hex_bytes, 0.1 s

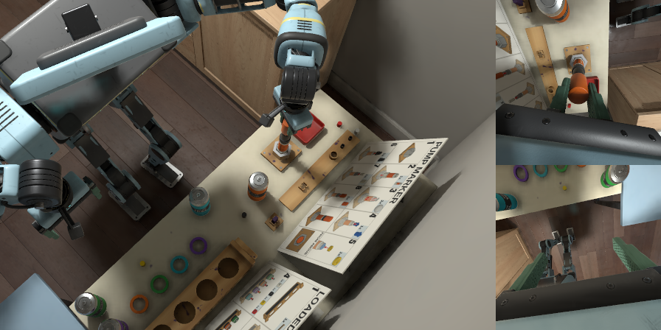R -336 1047 273, 0 100 0, -67 0 -74, 110. L 140 1137 532, 0 100 0, -43 0 90, 29. Base. Camera 1328, 3 94 35, 100 -3 0

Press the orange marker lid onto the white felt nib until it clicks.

8008008008008008000008007FA856800800800D67800800800
